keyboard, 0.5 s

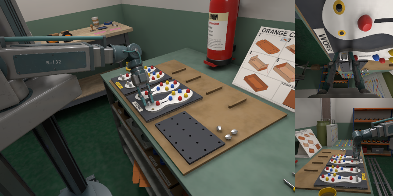R -58 470 707, 21 88 -42, 90 0 44, 25. Base. Camera 525, -7 54 84, 99 12 0

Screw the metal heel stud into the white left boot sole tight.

> d2 r3 s3 i9 j4 x2
